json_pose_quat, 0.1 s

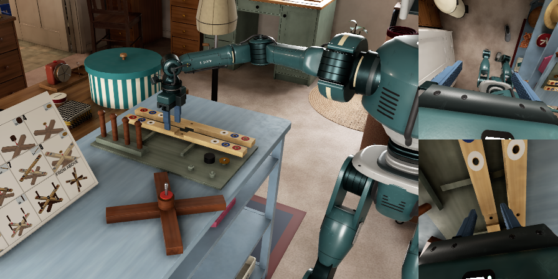R 148 -730 913, 0 0 -100, -99 -11 0, 53. L 316 157 1264, 0 0 -100, 0 -100 0, 110. Base. Camera 1158 112 1604, -72 -49 -50, -57 82 2
{"right": {"position": [0.148, -0.730, 0.913], "rotation": [0.000, 0.745, -0.668, 0.000], "gripper": 0.053}, "left": {"position": [0.316, 0.157, 1.264], "rotation": [0.000, 1.000, 0.000, 0.000], "gripper": 0.110}, "base": [0.000, 0.000, 0.000]}

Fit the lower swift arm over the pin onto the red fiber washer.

{"right": {"position": [0.149, -0.730, 0.896], "rotation": [0.000, 0.745, -0.667, 0.001]}}
